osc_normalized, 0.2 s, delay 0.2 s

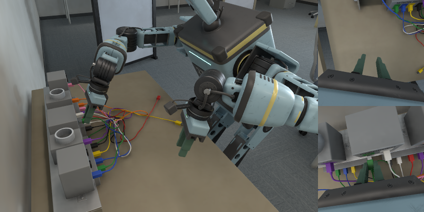R 661 6 138, 45 0 -89, 0 -100 0, 16. L 443 359 199, 27 -11 -96, -34 -94 1, 32. Base. Camera 720 829 680, -34 -78 -53, -91 40 0

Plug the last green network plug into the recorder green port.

[0.046, -0.003, 0.001, 0.000, 0.000, 0.000, 0.86, 0.000, 0.000, 0.000, 0.000, 0.000, 0.000, 0.42, 0.000, 0.000, 0.000]
